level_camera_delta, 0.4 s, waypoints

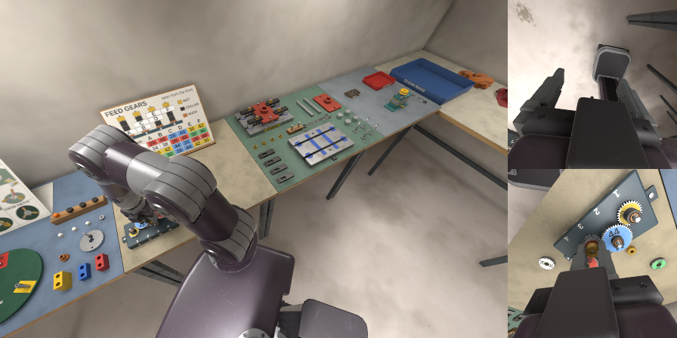R -399 746 294, 0 100 0, -100 0 0, 22. L -481 590 -217, 0 100 0, 30 0 95, 94. Base. Head -72 54. Camera 826, 0 81 58, 100 0 0

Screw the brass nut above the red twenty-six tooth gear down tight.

R499498500500612500478 L500500500 B500500500
